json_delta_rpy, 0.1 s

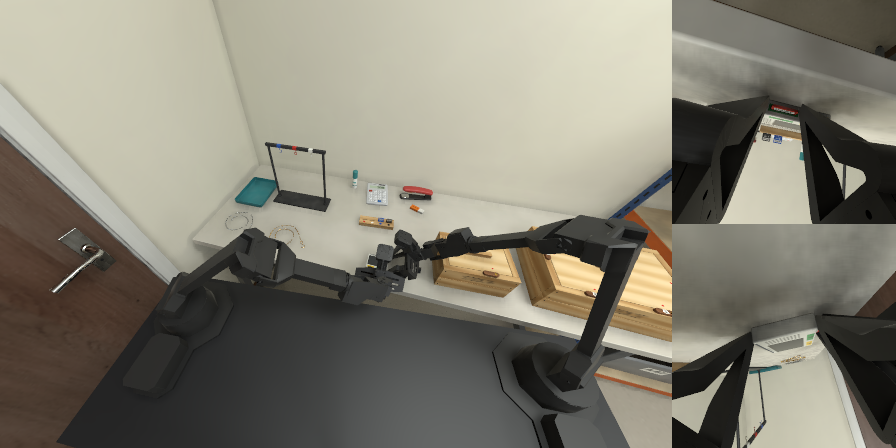R 343 -96 19, 7 69 -72, -99 10 1, 59. L 305 -64 15, 70 -8 -71, 11 99 -1, 30. Camera -128 14 706, 67 12 -73, 17 -99 0

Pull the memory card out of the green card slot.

{"right": {"position": {"x": 0.4, "y": -0.2, "z": -0.1}, "grip": 0.74}, "left": {"position": {"x": 0.7, "y": 0.8, "z": 0.0}, "rotation": {"roll": 0.1, "pitch": -0.1, "yaw": 0.1}, "grip": 0.27}}
